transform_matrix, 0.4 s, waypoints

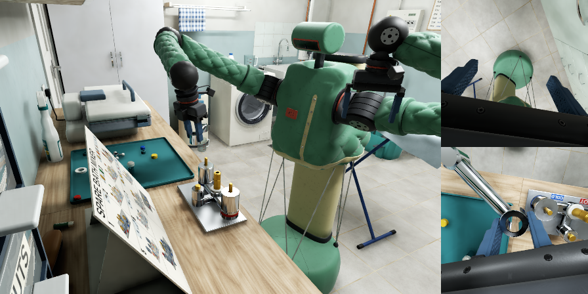R 688 -72 1033, -19 -1 -98, -8 100 0, 39. L 416 362 1157, -1 0 -100, 50 -86 0, 110. Base. Camera 1227 622 1384, -63 -66 -41, -73 68 2
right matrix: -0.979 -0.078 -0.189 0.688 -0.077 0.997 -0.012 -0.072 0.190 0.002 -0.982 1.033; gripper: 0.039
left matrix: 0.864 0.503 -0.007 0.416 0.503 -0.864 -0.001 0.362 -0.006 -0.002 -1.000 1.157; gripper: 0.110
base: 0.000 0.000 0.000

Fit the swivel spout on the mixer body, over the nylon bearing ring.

right matrix: -0.911 0.372 -0.175 0.707 0.366 0.928 0.069 0.005 0.188 -0.001 -0.982 1.033; gripper: 0.030
left matrix: 0.864 0.503 -0.007 0.416 0.503 -0.864 0.000 0.361 -0.006 -0.003 -1.000 1.157
